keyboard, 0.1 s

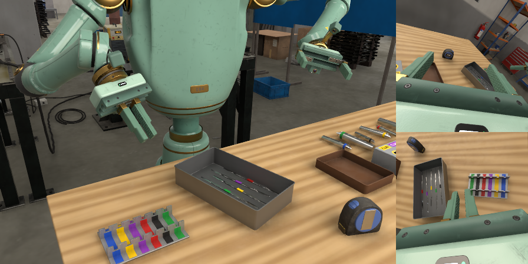R -104 270 593, 54 71 -44, -68 7 -73, 13. L 336 199 848, -12 14 -98, -97 -24 9, 110. Camera 1289, 0 41 91, 100 0 0

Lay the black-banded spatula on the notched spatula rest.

R> d12 w2 i2 e1 j3
